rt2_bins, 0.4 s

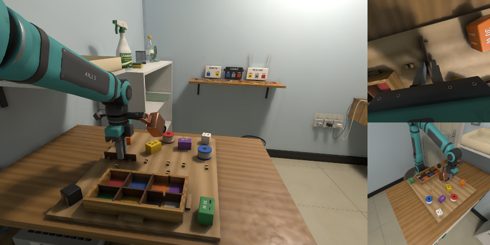R 624 5 36, 0 0 -100, 100 -2 0, 15. Camera 58 -268 402, 92 9 -37, 11 -99 3

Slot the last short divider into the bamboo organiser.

0 128 127 125 128 128 128 255
